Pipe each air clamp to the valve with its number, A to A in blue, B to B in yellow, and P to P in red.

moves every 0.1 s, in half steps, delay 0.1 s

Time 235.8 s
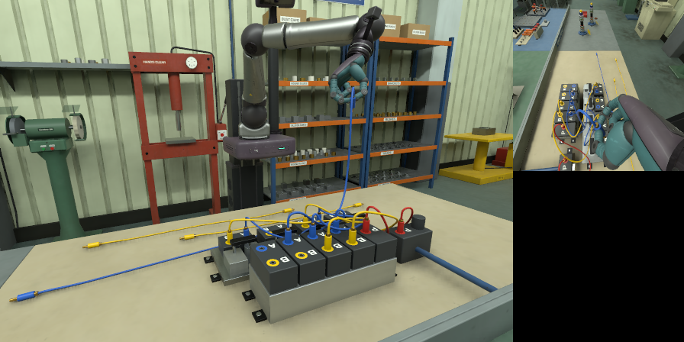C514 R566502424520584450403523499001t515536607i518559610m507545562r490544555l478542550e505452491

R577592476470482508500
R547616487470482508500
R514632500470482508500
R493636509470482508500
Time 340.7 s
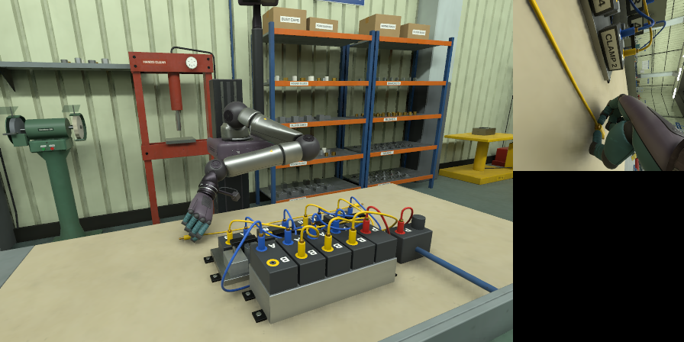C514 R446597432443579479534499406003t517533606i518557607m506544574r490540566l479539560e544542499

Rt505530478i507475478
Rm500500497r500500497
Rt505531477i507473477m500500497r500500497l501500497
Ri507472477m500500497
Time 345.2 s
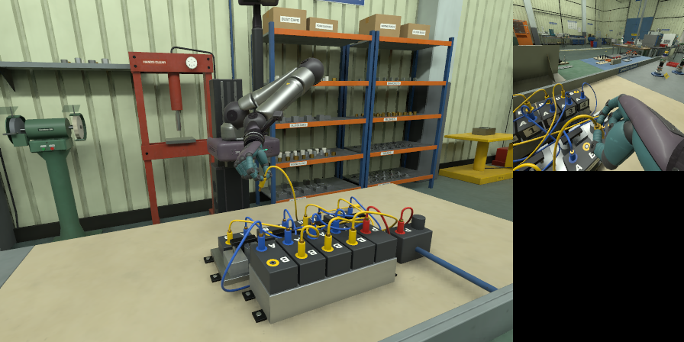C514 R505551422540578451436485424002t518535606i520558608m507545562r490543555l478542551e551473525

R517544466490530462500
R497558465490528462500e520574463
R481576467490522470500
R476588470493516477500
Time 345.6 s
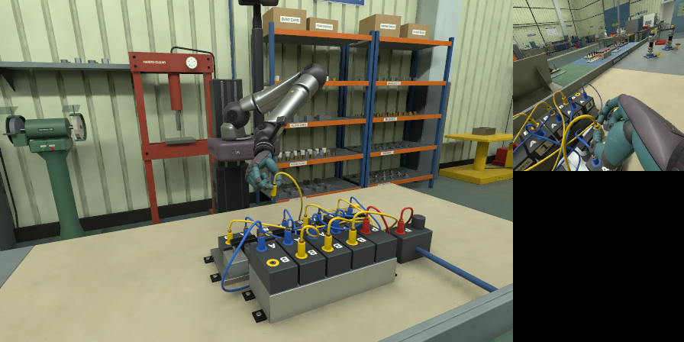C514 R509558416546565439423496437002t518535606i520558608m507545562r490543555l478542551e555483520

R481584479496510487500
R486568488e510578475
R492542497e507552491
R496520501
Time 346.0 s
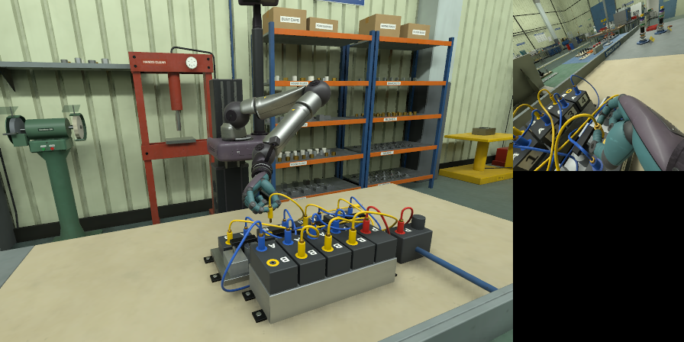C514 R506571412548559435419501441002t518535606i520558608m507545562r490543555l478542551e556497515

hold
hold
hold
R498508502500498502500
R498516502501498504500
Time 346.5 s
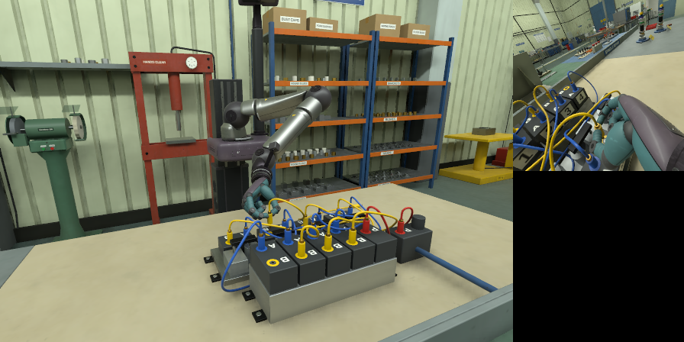C514 R506573412547559435419501441002t518535606i520558608m507545562r490543555l478542551e557498515

R498520502
R498516500
R498514500
R498512502
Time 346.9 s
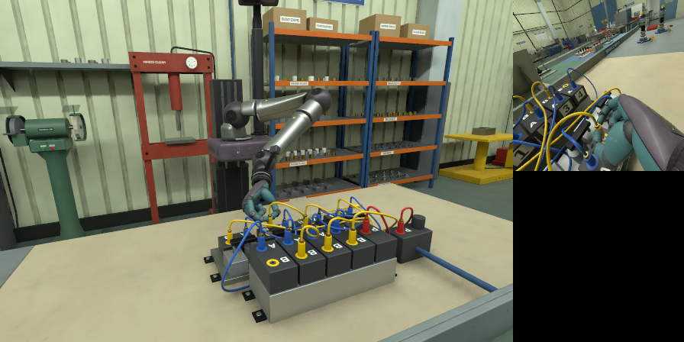C514 R506576412547561436419500441002t518535606i520558608m507545562r490543555l478542551e557501514

R498508502
hold
hold
hold
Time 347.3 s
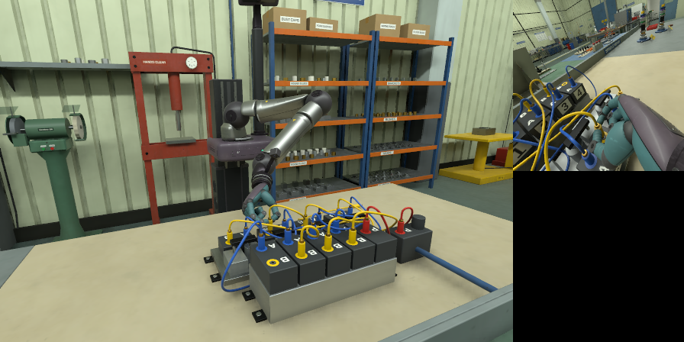C514 R506577412547561436419500441002t518535606i520558608m507545562r490543555l478542551e557502514

R498502502
R497506504
R497508504
R499510504t503516491i502483489
R499512504t504519488i503481486
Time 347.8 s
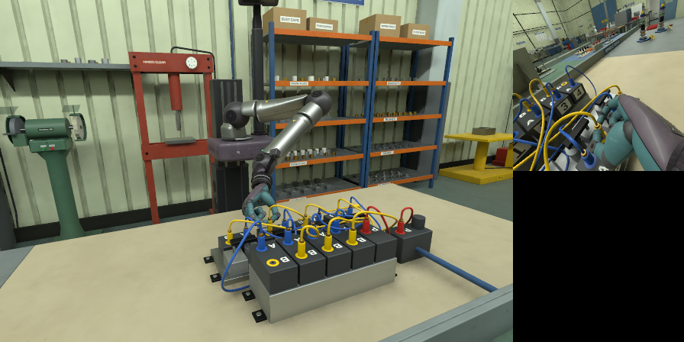C514 R506578413547561436419500441002t518535606i520558608m507545562r490543555l478542551e557503514

R500512502t503522486i504478484
R500512502t503525484i505476481
R502512502t502528481i506474478
Rt502530478i507472475
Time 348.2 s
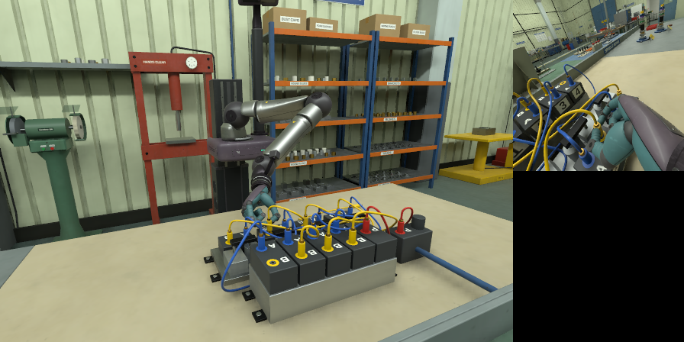C514 R505579413546561436419499441001t522535606i518558608m507545562r490543555l478542551e557504514

hold
hold
Rt500527478i508470473
hold
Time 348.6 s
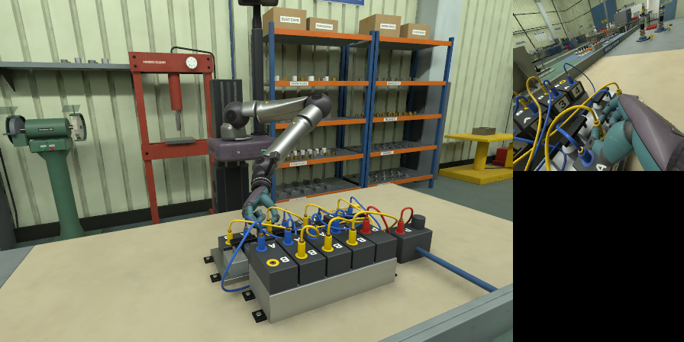C514 R506580413547561436419499441000t523538606i518560608m507545562r490543555l478542551e557505514

hold
R500506500
R500508500
R500510500t499525479
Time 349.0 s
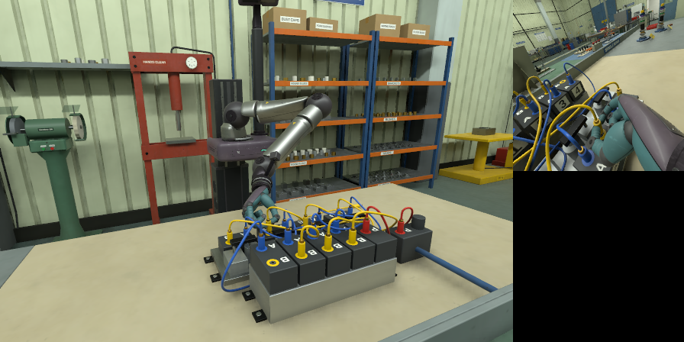C514 R506580413547561436419499441000t523538606i518561608m507545562r490543555l478542551e557505514

R500512502
hold
hold
hold
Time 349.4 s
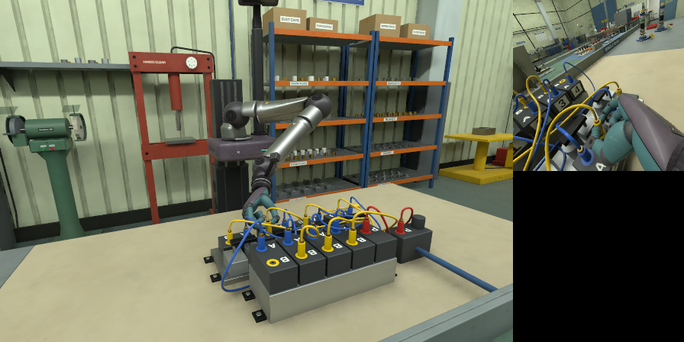C514 R506581413547561436419499441000t523538606i518561608m507545562r490543555l478542551e557505514

hold
hold
R500500502t498518488i505477484e501508504
R500496502t499504498i501493498e501502504
Rt500499500i500501500
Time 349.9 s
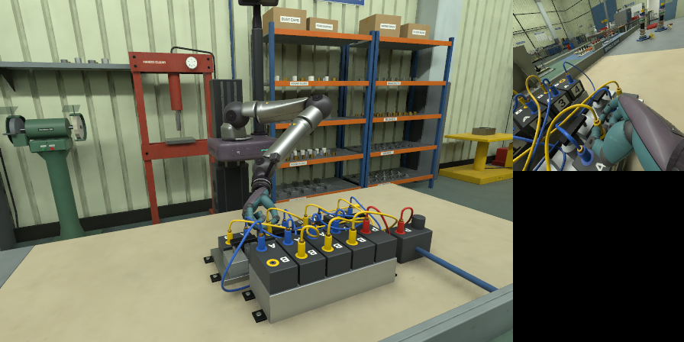C514 R506581413547561436419500441000t523538606i518561608m507545562r490543555l478542551e558506515

R500494500t500496500i499504500
R500490498i499505500
R496482497498500502500
R495476495493500509500t499496500i500499500m500499503r500499502l500499501
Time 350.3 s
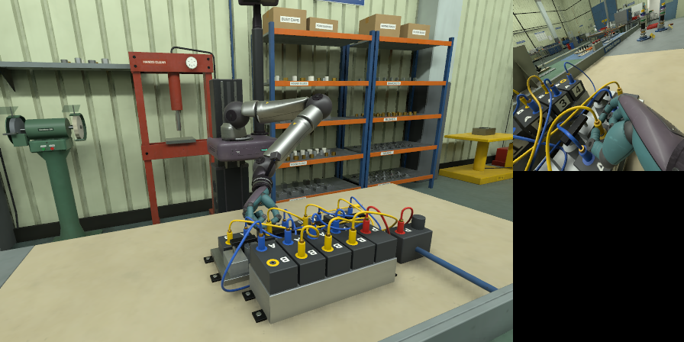C514 R506579413547561436419499441006t522534606i517565608m507545562r490543555l478542551e557505515

R494472497487500516500t497497500m500499506r500498506l501497503
R498478498487500516500t496497500m500500507r500499504l500499504
Rm500500506r500497504l501499503
Rm500500506r500499505l500501504
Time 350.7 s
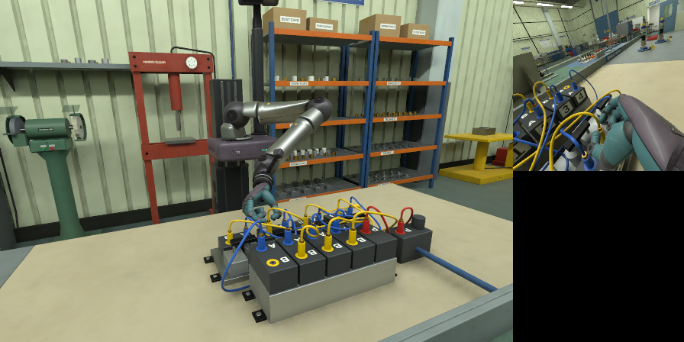C514 R506576412542561432420489441008t519531606i518563608m507544569r490541560l478540555e560509520

Rt499499501l501499504
Rr500501503l501499504
Rm500500502r500500502
R496498501t500505500i501495500
hold
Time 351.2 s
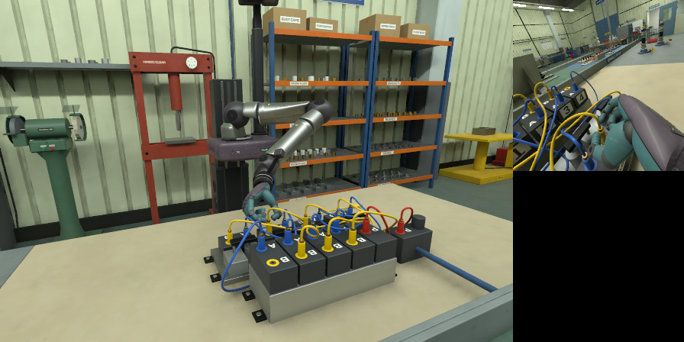C514 R506576412542560432420489441008t518530607i518563608m507544574r490540566l479539559e560510520

R494498501i501495500
Rt499502500i500497500
R496500501
R498504502t500497500
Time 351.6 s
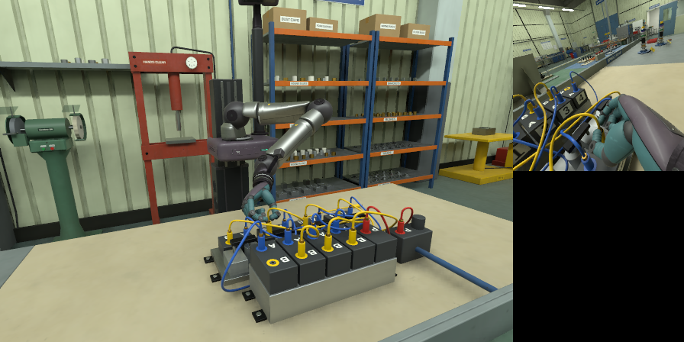C514 R505576412542560432420489441000t518535607i519558608m507544574r490540566l479539559e560510520

R498510502t501502497i501495497m500500499r500500499l500500499
R500514502t501508495i502490494m500500497r500500497l500500498
R500518502t500511494i502488493l501500497
R502522500t500511495m500500497r500500497
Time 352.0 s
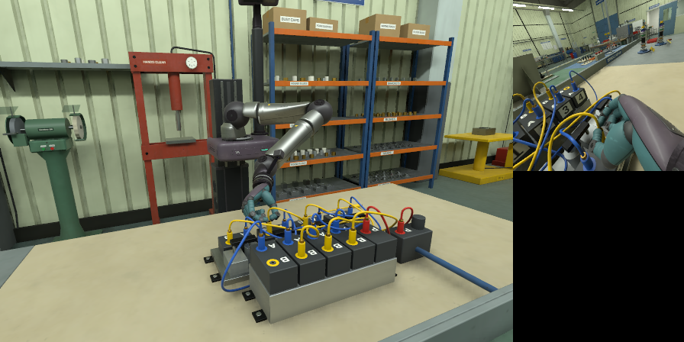C514 R505576412542560432420489441000t519536605i519555607m507544573r490540564l479539558e560511520

R502528500i501489494m500500497r500500497l501501497e501526504
R502530500t498509497i497491496m500500497r500500497e501532506
R502532502t498507498i498492497m500500497r500500497l500500498e501530506
Ri501492497m500500497r500500497l500500498e501526506
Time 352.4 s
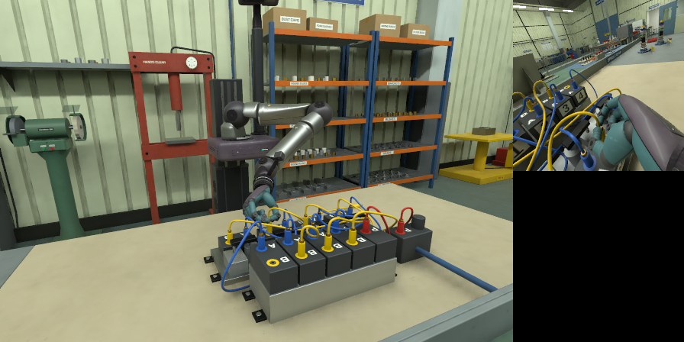C514 R505578412542559431420488441000t521537603i519555606m507544568r491540560l479540554e560513520

Rt498506499m500500497l500500498
Rm500500497r500501498l500501498
R499524504i501492498m500500497
hold
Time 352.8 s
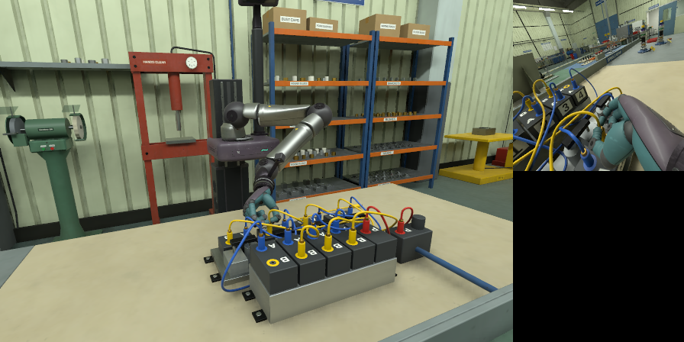C514 R506578411542560431420488441000t520537604i519555605m507544565r491540558l479540552e560514520

R499522504r499501499l500501499
R497514504t498503499i501496499m500500502r499500501l500500501
R497504506t497496502i499504501m500500506r500499502
R495498505t497493502i498509502m499501508r500500505l500499505
